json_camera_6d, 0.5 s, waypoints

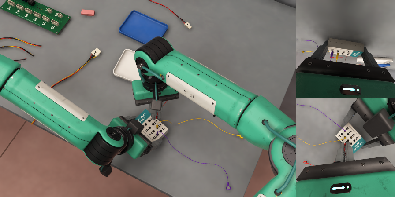R 21 42 951, 3 66 75, -98 17 -11, 4. L -9 92 989, 45 -8 89, -72 -63 31, 89. Camera 956, -3 -42 -91
{"right": {"position": [0.021, 0.042, 0.951], "rotation": [0.197, 0.732, -0.652, -0.980, 0.169, -0.107], "gripper": 0.004}, "left": {"position": [-0.009, 0.092, 0.989], "rotation": [-0.534, 0.776, 0.335, -0.718, -0.626, 0.305], "gripper": 0.089}}

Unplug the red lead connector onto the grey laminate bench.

{"right": {"position": [0.048, 0.029, 0.956], "rotation": [0.332, 0.883, -0.331, -0.939, 0.278, -0.201], "gripper": 0.000}, "left": {"position": [-0.009, 0.092, 0.989], "rotation": [-0.529, 0.783, 0.327, -0.718, -0.618, 0.319], "gripper": 0.080}}
